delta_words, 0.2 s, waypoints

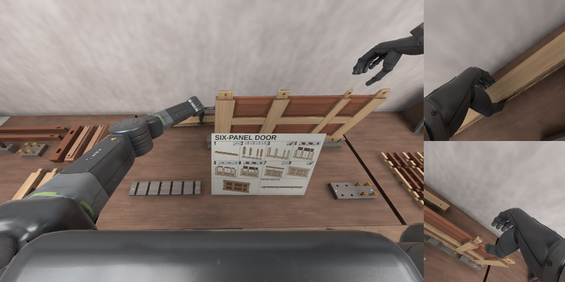R 528 272 466, 0 100 4, -8 -4 100, 48, tips 15 15 125, 21 78 125, 4 79 125, -12 79 121, -27 81 109. L -65 624 595, 0 100 1, 2 1 -100, 42, tips 17 -18 124, 20 -75 125, 3 -75 125, -13 -74 122, -27 -72 109. Base. Head 0 55. Camera 673, 0 82 57, 100 0 0

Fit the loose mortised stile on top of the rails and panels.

R left 18 up 17 away 5 ccw 1 tipleft 1 open 1t500500500i500500500m500500500r500500500l500500500 L up 23 away 1 tipaway 0 close 15t501460486i500524494m501514496r500505499l501503500 B500500500
